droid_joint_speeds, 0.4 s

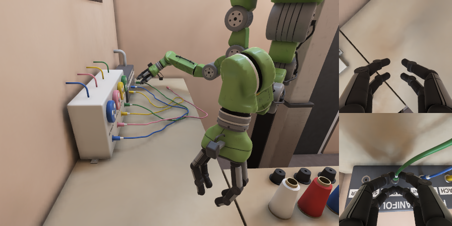R joints 39 -8 45 66 59 -74 -117, 604 -448 66, 81 4 -58, -5 100 0, 3, tips 18 -7 147, 18 12 147, -18 6 146, -18 -5 146. L joints 49 -17 78 61 128 137 -144, 381 543 137, 16 20 -97, 73 -68 -1, 24, tips 18 20 146, 18 -20 147, -18 -20 147, -18 20 146. Torso joints 733. Base. Camera 505 818 474, -8 -88 -47, -100 8 2

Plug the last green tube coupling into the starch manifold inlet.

[-0.05, 0.10, -0.04, -0.08, -0.04, 0.05, 0.01, 1.00, 0.000, 0.000, 0.000, 0.000, 0.000, 0.000, 0.000, 0.000, 0.000, 0.000, 0.000, 0.000, 0.00, 0.00, 0.00, 0.00, 0.00, 0.00, 0.00, 0.81, 0.000, 0.000, 0.000, 0.000, 0.000, 0.000, 0.000, 0.000, 0.000, 0.000, 0.000, 0.000, 0.000, 0.000, 0.000, 0.000]
